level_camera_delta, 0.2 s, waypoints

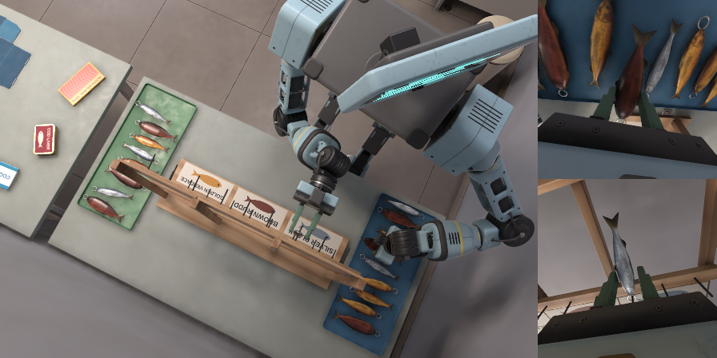R 86 1098 67, -44 0 -90, 90 -1 -44, 34. L 365 1388 34, -11 99 -3, -51 -8 -86, 40. Base. Camera 1447, 0 98 19, 100 0 0

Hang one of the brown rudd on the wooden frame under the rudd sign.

R505505522503497500500 L463481514496488514498 B500500500
